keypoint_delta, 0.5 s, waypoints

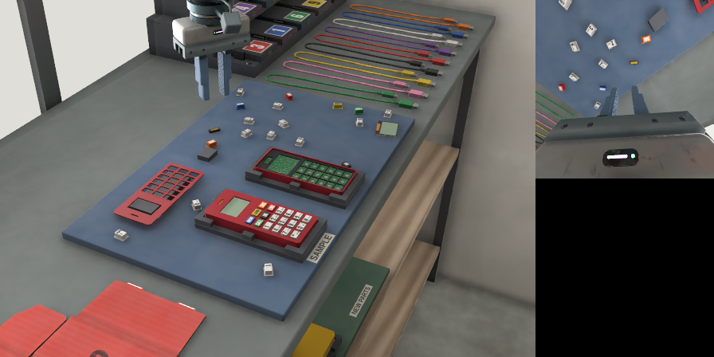R -86 493 970, 0 100 0, -87 0 -48, 25. Camera 556, 0 57 82, 100 0 0

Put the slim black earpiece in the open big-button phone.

R504514446501499500500499501
